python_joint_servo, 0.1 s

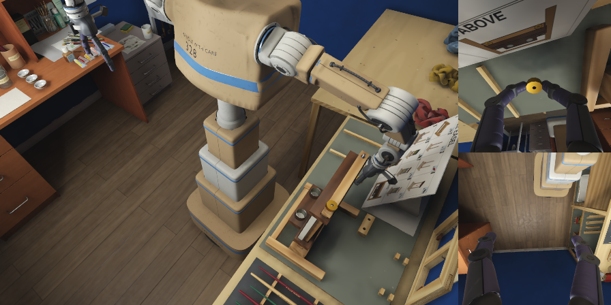R joints 146 26 -114 104 -83 48 69, 337 -231 542, 0 0 -100, 0 100 0, 126, tips 0 -74 146, 0 74 147. L joints 151 98 86 80 31 14 -96, -130 556 73, -3 -21 -98, 99 -14 -1, 22, tips 0 19 146, 0 -19 146. Torso joints 646. Base. Camera 643 674 1100, -41 -46 -79, -68 73 -6
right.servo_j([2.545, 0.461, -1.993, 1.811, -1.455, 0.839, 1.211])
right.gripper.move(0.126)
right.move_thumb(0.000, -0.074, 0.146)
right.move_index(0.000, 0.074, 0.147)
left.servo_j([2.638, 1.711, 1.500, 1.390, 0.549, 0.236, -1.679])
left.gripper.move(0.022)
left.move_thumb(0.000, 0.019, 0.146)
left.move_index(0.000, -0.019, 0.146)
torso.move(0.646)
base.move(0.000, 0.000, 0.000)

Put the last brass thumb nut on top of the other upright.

left.servo_j([2.593, 1.537, 1.472, 1.557, 0.629, 0.264, -1.600])
left.gripper.move(0.006)
left.move_thumb(0.000, 0.012, 0.143)
left.move_index(0.000, -0.009, 0.143)
